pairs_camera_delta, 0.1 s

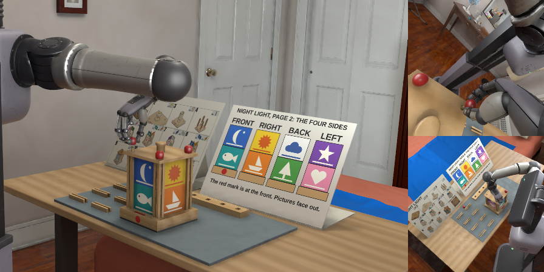R -182 8 1482, -4 98 21, -85 8 -52, 14, tips 13 24 104, 20 49 105, 5 51 105, -8 36 47. Base. Camera 526, 4 -98 -20

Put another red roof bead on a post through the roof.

position x=+0 y=+4 z=+1 rotation rx=-0.3 ry=+0.0 rz=+0.1 grip=-13 thumb thumb_x=+1 thumb_y=+12 thumb_z=-4 index index_x=-1 index_y=-6 index_z=-2 middle middle_x=+0 middle_y=-5 middle_z=-3 ring ring_x=+0 ring_y=+0 ring_z=+0 | base forward=+0 left=+0 turn_left=+0.0
